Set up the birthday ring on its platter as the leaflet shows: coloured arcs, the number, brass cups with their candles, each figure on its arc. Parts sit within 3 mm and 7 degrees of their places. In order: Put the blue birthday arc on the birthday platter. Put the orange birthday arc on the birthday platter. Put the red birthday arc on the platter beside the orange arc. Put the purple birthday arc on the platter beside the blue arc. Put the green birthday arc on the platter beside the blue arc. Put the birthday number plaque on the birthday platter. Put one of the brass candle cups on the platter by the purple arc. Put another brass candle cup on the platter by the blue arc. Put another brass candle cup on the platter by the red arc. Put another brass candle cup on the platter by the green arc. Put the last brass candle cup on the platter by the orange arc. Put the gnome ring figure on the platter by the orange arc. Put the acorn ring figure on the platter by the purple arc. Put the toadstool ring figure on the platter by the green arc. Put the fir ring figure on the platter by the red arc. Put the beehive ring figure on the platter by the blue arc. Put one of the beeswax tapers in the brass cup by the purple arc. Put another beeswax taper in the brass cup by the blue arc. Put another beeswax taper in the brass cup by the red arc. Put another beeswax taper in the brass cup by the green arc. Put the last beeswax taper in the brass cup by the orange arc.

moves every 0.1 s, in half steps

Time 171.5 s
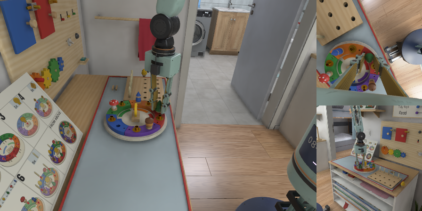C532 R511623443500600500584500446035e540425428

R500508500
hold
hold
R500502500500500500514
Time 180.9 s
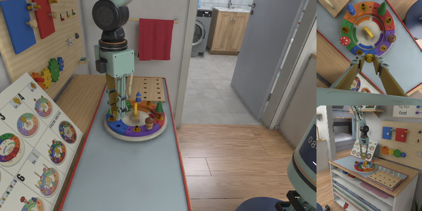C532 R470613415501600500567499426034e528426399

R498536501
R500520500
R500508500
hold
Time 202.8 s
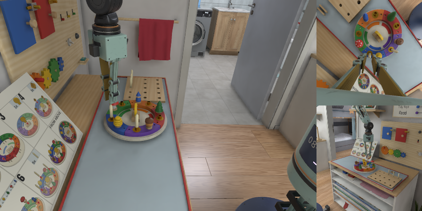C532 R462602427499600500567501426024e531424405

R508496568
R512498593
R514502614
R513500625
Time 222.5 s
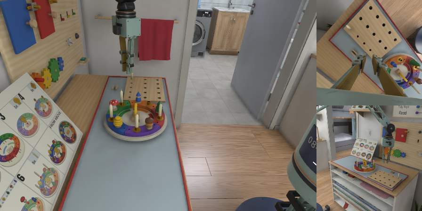C532 R470601501501600499567498426025e541439447

R503502629
R503502625
R505502621
R504506614
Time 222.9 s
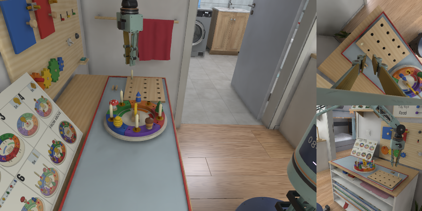C532 R471601527501600498567498426025e544451462

R503518592
R500528567
R499538538
R499540518
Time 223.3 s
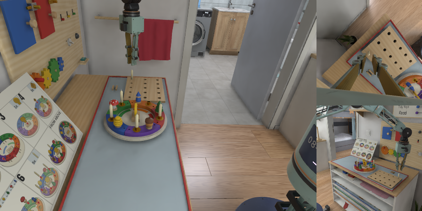C532 R471607540501600498567498426025e545464470

R499530506
R498516501
hold
R500504500
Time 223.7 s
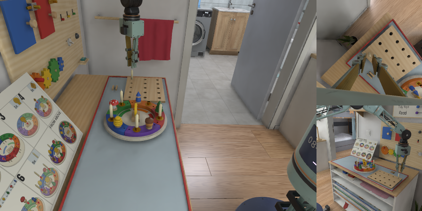C532 R471611540500600500567500426025e545466471

hold
hold
hold
R499506498
R500518500
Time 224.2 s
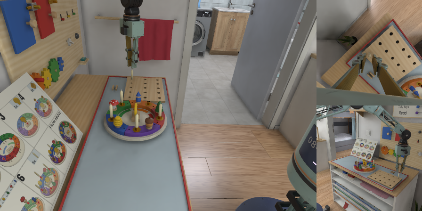C532 R471611540500600500567500426025e545466471

R500534500
R500544500
R500546500
R500540500
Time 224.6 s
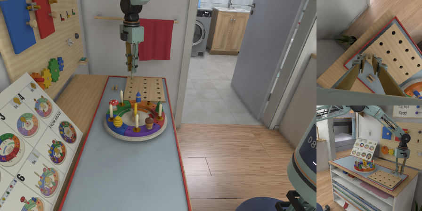C532 R471620540500600500567499426025e543472472

R500526500
R500516500501500502482
R500506500
R500502500
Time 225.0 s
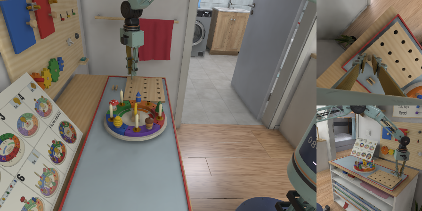C532 R471624540500600500567500426018e543474472

hold
hold
hold
R500500500500500500495
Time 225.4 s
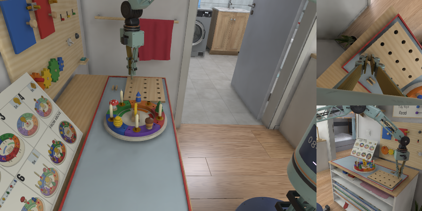C532 R471624540500600500567500426010e543474472

hold
R500498500
R500490500
R502476499
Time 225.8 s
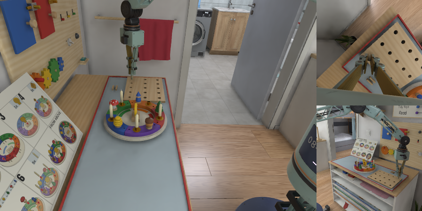C532 R471622540500600500567501426010e543473472

R503452490
R506434481
R513428460
R521442437
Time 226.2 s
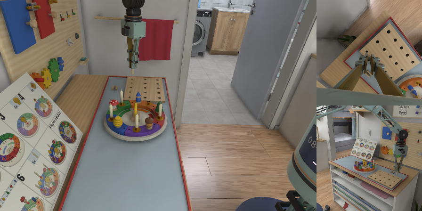C532 R473610534498600501567502426010e545460468

R529464411
R534484395
R538496387
R540498383
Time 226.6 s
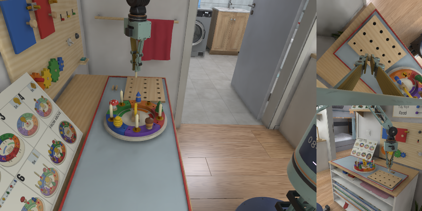C532 R481606512498600502567503426010e547442457

R539500381
R539502381
R539502381
R540500383
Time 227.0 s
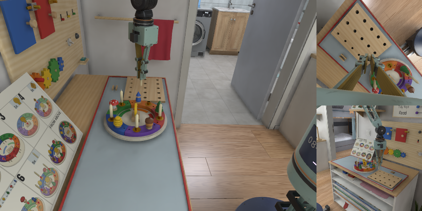C532 R489606487498600502567503426010e548429445

R539500384
R537500388
R533500403
R528504420
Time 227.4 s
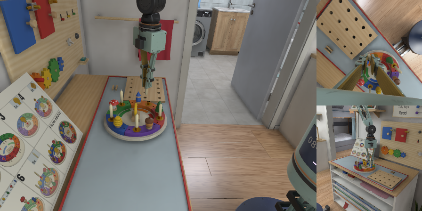C532 R497606465499600502567503426010e548420434

R518506444
R511510464
R504514485
R502514496
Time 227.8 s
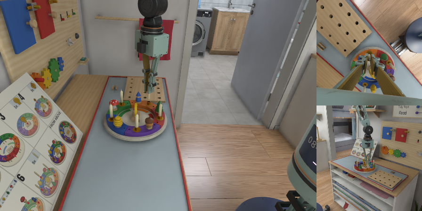C532 R499608459500600501567501426010e546419430

R500510500
hold
R500502500
hold
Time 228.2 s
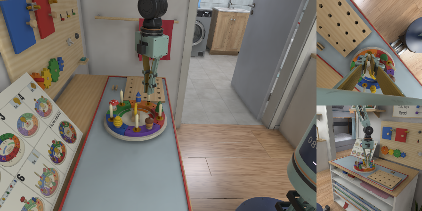C532 R499609459500600500567500426010e546420431

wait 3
R500502500
R501506502
R501510502
R500512500
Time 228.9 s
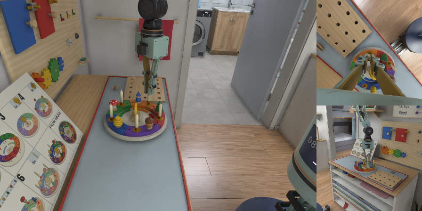C532 R499610459500600500567500426010e545421431

R500510500
R500510500
R500510500
R500512500
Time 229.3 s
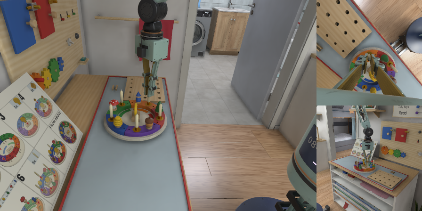C532 R499613459500600500567500426010e544422432

R500512500
R500510500
R500506500
hold
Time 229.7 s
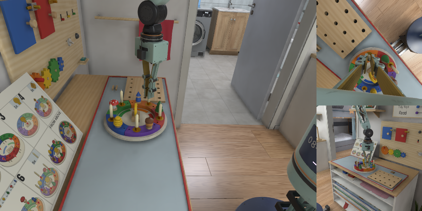C532 R499614459500600500567500426010e543424432

hold
R500502500500500500512
hold
hold
hold
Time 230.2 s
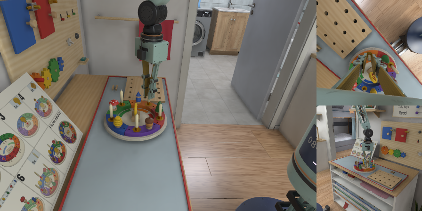C532 R499615459500600500567500426022e543424432

hold
hold
R500498500
R500496500
R500490500
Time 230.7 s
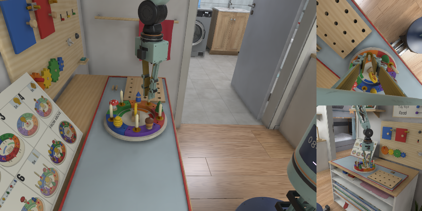C532 R499614459500600500567500426022e543423432

R500482500
R500466500
R502444499
R510426497499500498537
